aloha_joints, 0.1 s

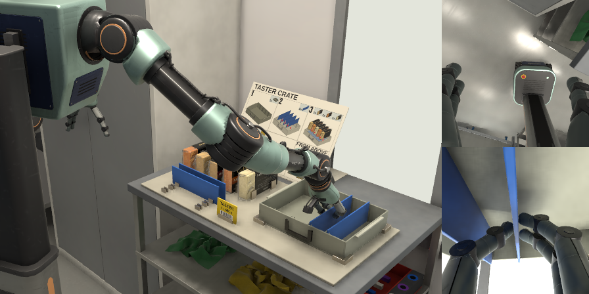R joints -10 52 66 57 -34 -87, 440 -662 62, 50 -20 -85, 39 92 2, 4, tips 0 -10 145, 12 11 146, -12 12 147. L joints 22 -4 88 -4 -110 90, 524 213 160, -1 0 -100, 0 -100 0, 126, tips 0 75 145, 12 -74 147, -12 -74 147. Torso joints 904. Base. Camera -910 -841 843, 86 33 -40, 36 -93 1
[0.379, -0.065, 1.536, -0.068, -1.921, 1.573, 1.00, 0.000, 0.075, 0.145, 0.012, -0.074, 0.147, -0.012, -0.074, 0.147, -0.166, 0.907, 1.144, 0.999, -0.590, -1.520, 0.03, 0.000, -0.010, 0.145, 0.012, 0.011, 0.146, -0.012, 0.012, 0.147, 0.904, 0.000, 0.000, 0.000]

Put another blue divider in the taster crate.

[0.378, -0.065, 1.538, -0.068, -1.921, 1.573, 1.00, 0.000, 0.075, 0.145, 0.012, -0.074, 0.147, -0.012, -0.074, 0.147, -0.244, 0.997, 1.251, 1.010, -0.602, -1.404, 0.06, 0.000, -0.012, 0.145, 0.012, 0.012, 0.146, -0.012, 0.014, 0.147, 0.904, 0.000, 0.000, 0.000]
